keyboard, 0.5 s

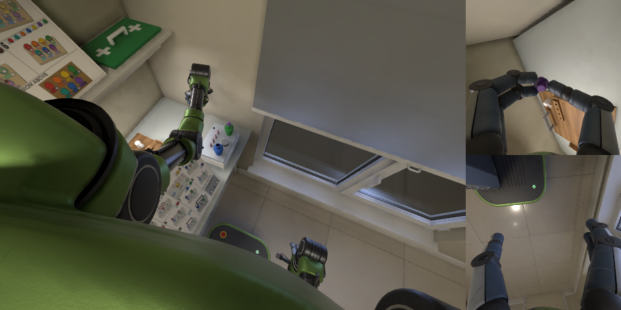R 250 922 -49, 5 99 10, 42 -11 90, 126, tips 0 -75 146, 12 74 147, -12 74 147. L -223 725 691, -54 77 34, 46 60 -66, 13, tips 0 15 129, 12 -17 130, -12 -14 130. Base. Head 25 62. Camera 915, 0 88 47, 100 0 0

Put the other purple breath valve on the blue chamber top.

L> d75 r2 s76 i3 q31 l12 x13
